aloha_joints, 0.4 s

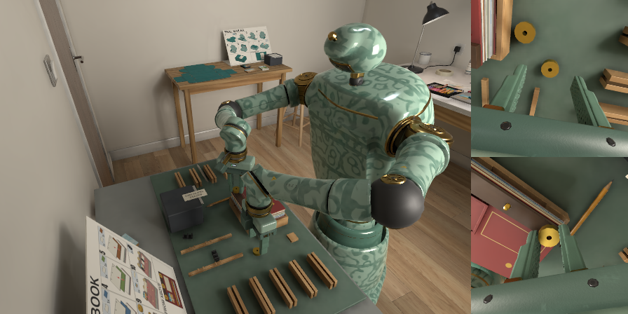R joints 89 20 -72 101 125 -132 -104, 502 -58 96, 1 0 -100, 75 -67 0, 24. L joints 115 32 -111 101 121 -86 91, 527 139 58, 0 -1 -100, 1 100 -1, 55. Torso joints 194. Base. Camera 799 627 699, -33 -77 -54, -91 41 -2
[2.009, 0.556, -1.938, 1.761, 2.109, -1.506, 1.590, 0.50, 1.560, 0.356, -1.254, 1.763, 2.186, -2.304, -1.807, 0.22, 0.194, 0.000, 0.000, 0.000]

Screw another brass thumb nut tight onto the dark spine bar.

[2.012, 0.555, -1.937, 1.761, 2.112, -1.508, 1.592, 0.50, 1.702, 0.386, -1.426, 1.762, 2.164, -2.081, -0.956, 0.00, 0.193, 0.000, 0.000, 0.000]
